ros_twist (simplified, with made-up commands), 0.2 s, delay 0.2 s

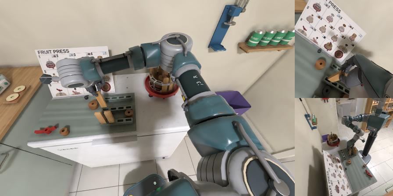R 564 18 184, 0 0 -100, 94 -35 0, 7, tips 15 35 124, 23 56 126, 6 57 125, -10 40 61, -20 38 55. Base. Camera 122 -37 590, 56 -29 -77, -46 -89 0

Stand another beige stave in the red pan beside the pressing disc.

twist: {linear: {x: -0.022, y: -0.180, z: 0.060}, angular: {x: 0.00, y: 0.01, z: -0.22}}
gripper: {position: 0.000}
thumb: {thumb_x: 0.000, thumb_y: 0.000, thumb_z: 0.000}
index: {index_x: 0.000, index_y: 0.000, index_z: 0.000}
middle: {middle_x: 0.000, middle_y: 0.000, middle_z: 0.000}
ring: {ring_x: 0.000, ring_y: 0.000, ring_z: 0.000}
little: {little_x: 0.000, little_y: 0.000, little_z: 0.000}
cmd_vel: {linear: {x: 0.000, y: 0.000}, angular: {z: 0.00}}
